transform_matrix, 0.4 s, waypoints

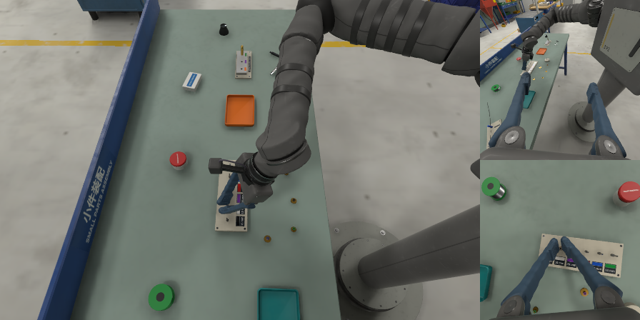R 546 -368 44, 47 -12 -87, -24 -97 0, 5. L 376 115 332, -26 -87 -41, -91 37 -21, 124. Camera 610 -148 673, -22 -44 -87, -88 47 -2
right matrix: 0.848 -0.244 0.471 0.546 -0.213 -0.970 -0.119 -0.368 0.486 0.001 -0.874 0.044; gripper: 0.005
left matrix: -0.331 -0.906 -0.265 0.376 -0.316 0.371 -0.873 0.115 0.889 -0.206 -0.409 0.332; gripper: 0.124

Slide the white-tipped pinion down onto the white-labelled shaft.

right matrix: 0.848 -0.244 0.471 0.546 -0.213 -0.970 -0.119 -0.368 0.486 0.001 -0.874 0.033; gripper: 0.000
left matrix: -0.331 -0.906 -0.264 0.376 -0.316 0.370 -0.874 0.115 0.889 -0.206 -0.409 0.332
